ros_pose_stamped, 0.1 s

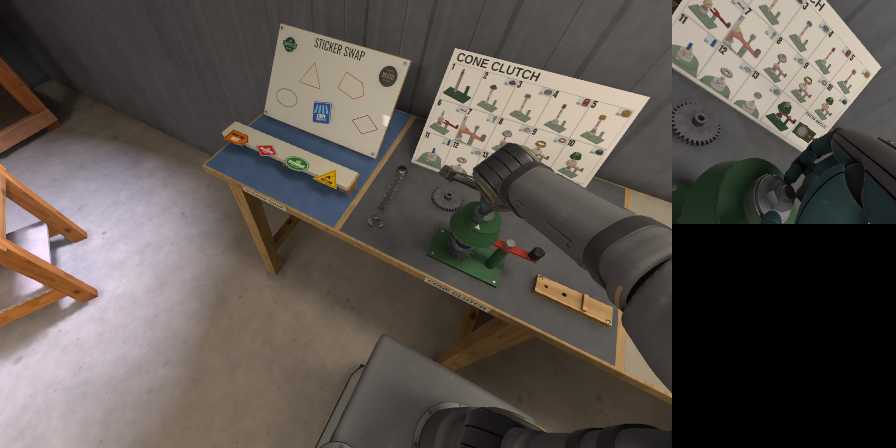R 441 112 988, -1 -1 -100, 94 -34 0, 18, tips 14 18 91, 14 61 92, 6 37 62. Base. Camera 0 194 1459, 48 28 -83, 50 -87 0
pose: {position: {x: 0.4414, y: 0.1117, z: 0.9877}, orientation: {x: 0.819, y: 0.573, z: -0.005, w: 0.001}}
gripper: {position: 0.0178}
thumb: {thumb_x: 0.0140, thumb_y: 0.0184, thumb_z: 0.0905}
index: {index_x: 0.0137, index_y: 0.0607, index_z: 0.0920}
middle: {middle_x: 0.0055, middle_y: 0.0370, middle_z: 0.0619}
base: {forward: 0.0000, left: 0.0000, turn_left: 0.000}

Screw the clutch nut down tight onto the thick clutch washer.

pose: {position: {x: 0.4418, y: 0.1128, z: 0.9896}, orientation: {x: 0.619, y: 0.785, z: 0.000, w: 0.003}}
gripper: {position: 0.0182}
thumb: {thumb_x: 0.0140, thumb_y: 0.0186, thumb_z: 0.0905}
index: {index_x: 0.0138, index_y: 0.0607, index_z: 0.0920}
middle: {middle_x: 0.0055, middle_y: 0.0370, middle_z: 0.0620}
base: {forward: 0.0000, left: -0.0001, turn_left: 0.000}
